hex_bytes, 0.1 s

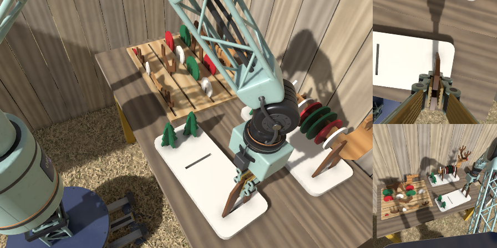R 175 712 365, -1 100 0, 55 0 -83, 7. Base. Camera 875, 1 76 65, 100 -1 0

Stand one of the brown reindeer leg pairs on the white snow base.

800800828800800800FFE800800800
